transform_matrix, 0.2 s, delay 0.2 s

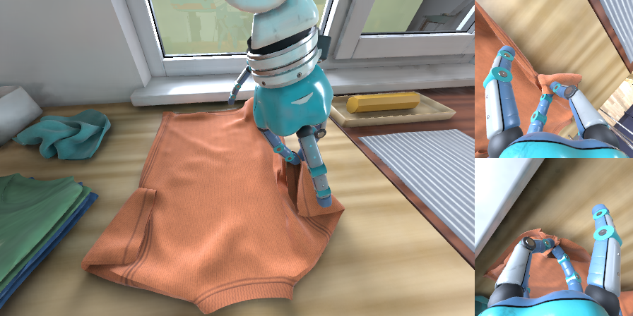R 550 -127 59, 12 -1 -99, -99 1 -12, 0, tips 0 -8 121, 75 0 122, 0 5 118, -75 0 122. L 324 -128 80, -1 -37 -93, -1 -93 37, 0, tips 0 2 124, 76 0 121, 0 -5 126, -75 0 122. Base. Head -8 45. Camera 158 -11 255, 70 -10 -71, -14 -99 0
right matrix: -0.014 -0.992 0.123 0.550 -1.000 0.013 -0.008 -0.127 0.006 -0.123 -0.992 0.059; gripper: 0.000; thumb: 0.000 -0.008 0.121; index: 0.075 0.000 0.122; middle: 0.000 0.005 0.118; ring: -0.075 0.000 0.122
left matrix: 1.000 -0.014 -0.007 0.324 -0.015 -0.929 -0.369 -0.128 -0.001 0.369 -0.929 0.080; gripper: 0.000; thumb: 0.000 0.002 0.124; index: 0.076 0.000 0.121; middle: 0.000 -0.005 0.126; ring: -0.075 0.000 0.122
base: 0.000 0.000 0.000
head: -0.140 0.785

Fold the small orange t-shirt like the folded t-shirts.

right matrix: -0.014 -0.991 0.132 0.551 -1.000 0.014 0.000 -0.123 -0.001 -0.132 -0.991 0.061; thumb: 0.000 0.017 0.100; middle: 0.000 -0.025 0.089; ring: -0.076 0.000 0.122
left matrix: 1.000 -0.013 -0.007 0.325 -0.015 -0.929 -0.369 -0.117 -0.001 0.369 -0.929 0.086; thumb: 0.000 -0.030 0.094; middle: 0.000 0.040 0.075; ring: -0.076 0.000 0.121
head: -0.142 0.783
